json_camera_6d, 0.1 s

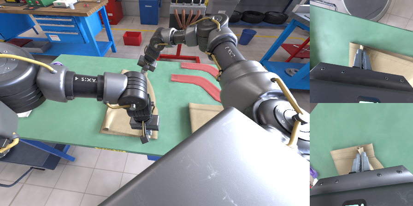R -84 -211 814, -38 35 86, 90 35 26, 4. L -29 137 545, 10 62 78, -99 -3 16, 2. Base. Head -35 52. Camera 1340, 0 -62 -79
{"right": {"position": [-0.084, -0.211, 0.814], "rotation": [0.210, -0.871, 0.445, 0.899, 0.351, 0.261], "gripper": 0.004}, "left": {"position": [-0.029, 0.137, 0.545], "rotation": [-0.122, 0.783, -0.610, -0.987, -0.032, 0.156], "gripper": 0.002}, "base": [0.000, 0.000, 0.000], "head": [-0.609, 0.906]}

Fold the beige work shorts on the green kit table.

{"right": {"position": [-0.085, -0.212, 0.815], "rotation": [0.211, -0.870, 0.445, 0.898, 0.352, 0.262], "gripper": 0.001}, "left": {"position": [-0.029, 0.136, 0.546], "rotation": [-0.122, 0.782, -0.611, -0.987, -0.031, 0.157], "gripper": 0.001}, "base": [0.000, 0.000, 0.000], "head": [-0.609, 0.906]}
